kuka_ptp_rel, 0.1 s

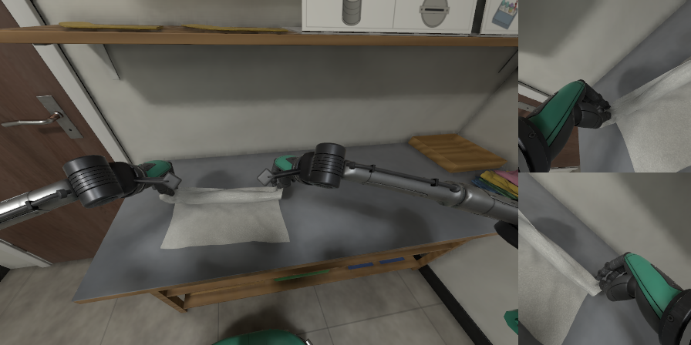R joints 71 60 -71 132 37 -74 66, 479 -132 913, 13 2 -99, 98 12 13, 0, tips 17 49 120, 29 54 125, 4 53 124, -13 49 121, -27 51 109. L joints 72 66 -72 129 37 -66 62, 503 171 912, 17 -2 -99, -98 12 -17, 0, tips 14 -41 124, 21 -53 126, 3 -50 126, -13 -47 122, -28 -49 109. Torso joints 224. Base. Head -9 34. Camera 151 -13 1280, 72 -12 -68, -15 -99 2

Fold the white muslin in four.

R: PTP_REL {A1 -1.22, A2 0.72, A3 -0.56, A4 1.85, A5 -1.96, A6 -0.39, A7 1.61}
L: PTP_REL {A1 -1.28, A2 1.47, A3 -0.36, A4 1.98, A5 -1.66, A6 0.47, A7 1.20}
